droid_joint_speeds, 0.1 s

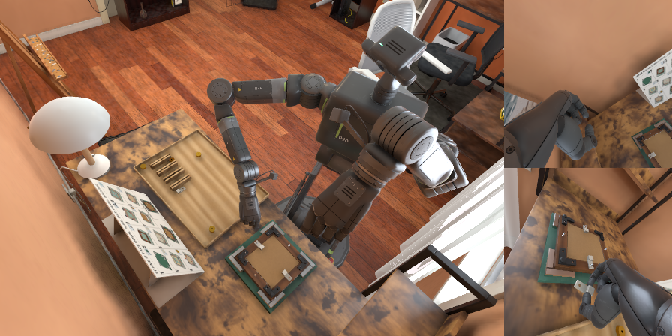R joints 75 61 -106 115 54 -32 23, 402 -186 65, 0 0 -100, 69 73 0, 5, tips 18 33 106, 18 60 108, 7 45 62, -10 43 56, -22 42 51. L joints 121 -1 -56 33 65 -98 18, 581 34 620, 0 0 -100, -97 25 0, 6, tips 17 -32 106, 18 -62 108, 6 -43 74, -10 -41 66, -22 -39 59. Torso joints 320. Base. Camera 893 35 1145, -53 -27 -81, -56 82 8

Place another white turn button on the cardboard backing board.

[0.17, -0.66, -0.11, -0.30, 0.61, 0.07, -0.67, 1.00, 0.000, 0.000, 0.000, 0.000, 0.000, 0.000, 0.000, 0.000, 0.000, 0.000, 0.000, 0.000, 0.000, 0.000, 0.000, 0.01, -0.01, 0.00, -0.01, 0.00, 0.00, 0.00, 0.94, 0.000, 0.000, 0.000, 0.000, 0.000, 0.000, 0.000, 0.000, 0.000, 0.000, 0.000, 0.000, 0.000, 0.000, 0.000, -0.002, 0.000, 0.000, 0.00]
